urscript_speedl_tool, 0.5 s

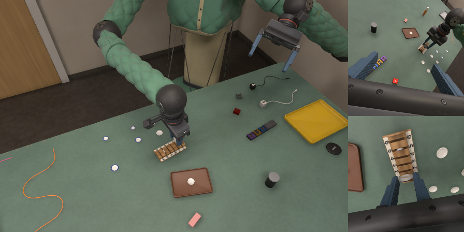R 8 713 506, 7 100 5, -54 0 84, 29. L 313 500 672, -47 57 -67, -88 -22 43, 110. Camera 766, 0 76 65, 100 0 0

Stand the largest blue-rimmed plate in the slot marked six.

speedl(in_tool([0.116, -0.001, 0.003, 0.00, 0.10, 0.00]), a=5) # right
rq_move(193) # right
speedl(in_tool([0.000, 0.000, 0.000, 0.00, 0.00, 0.00]), a=5) # left
rq_move(0) # left
